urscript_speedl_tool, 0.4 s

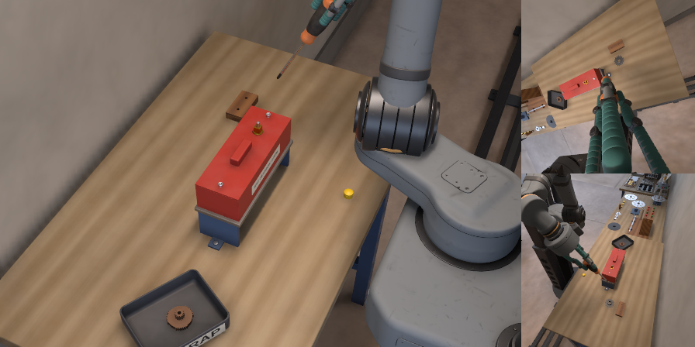R 121 738 1057, -48 88 -1, 12 8 99, 31. Base. Camera 1059, 0 74 67, 100 0 0

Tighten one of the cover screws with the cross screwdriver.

speedl(in_tool([0.132, -0.131, 0.026, 0.27, -0.69, -1.74]), a=5)
rq_move(216)
set_base([0.000, 0.000, 0.000])
